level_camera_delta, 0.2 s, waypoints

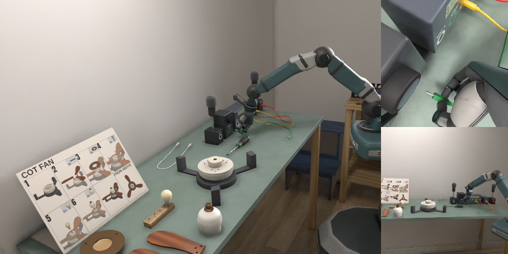R 188 716 1665, -60 71 -38, 42 68 60, 1, tips 18 34 106, 19 55 108, 7 45 62. Base. Camera 746, -4 37 93, 100 10 0

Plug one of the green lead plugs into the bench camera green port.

R493502505500501500499t501506497i501493496m500500500 B500500500
